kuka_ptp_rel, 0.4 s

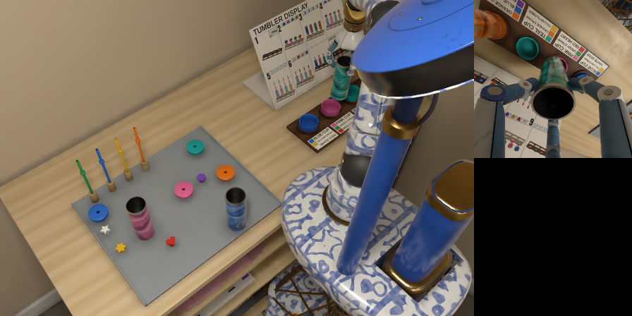R joints 52 25 10 95 -4 61 -133, 399 -326 1065, 0 1 -100, -5 100 1, 50, tips 0 -32 146, 28 18 146, -29 17 146. Torso joints 593. Base. Camera -294 674 2084, 48 -38 -79, -64 -77 -2

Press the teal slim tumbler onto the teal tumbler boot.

PTP_REL {A1 3.48, A2 8.82, A3 -1.22, A4 -13.87, A5 -0.43, A6 5.01, A7 -5.41}
GRIP(35.3)
